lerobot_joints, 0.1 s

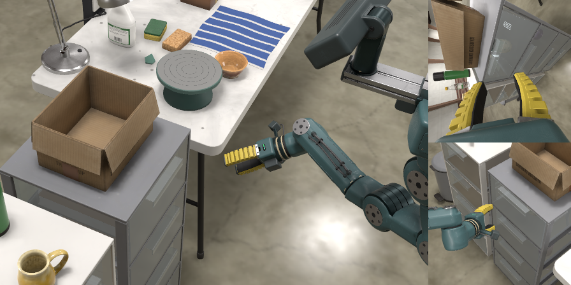R joints 33 -30 91 34 50 -64 3, 473 -163 272, 78 31 -54, -33 -53 -78, 56. Torso joints 343. Camera 114 1011 1557, 24 -67 -70, -91 -40 8
{"j1.pos": 33.1, "j2.pos": -29.6, "j3.pos": 90.7, "j4.pos": 33.6, "j5.pos": 50.2, "j6.pos": -64.0, "j7.pos": 3.2, "grip.pos": 61, "t1.pos": 343.2}

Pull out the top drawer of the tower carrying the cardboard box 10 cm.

{"j1.pos": 31.2, "j2.pos": -31.3, "j3.pos": 86.9, "j4.pos": 34.7, "j5.pos": 57.4, "j6.pos": -54.1, "j7.pos": 2.5, "grip.pos": 61, "t1.pos": 343.2}
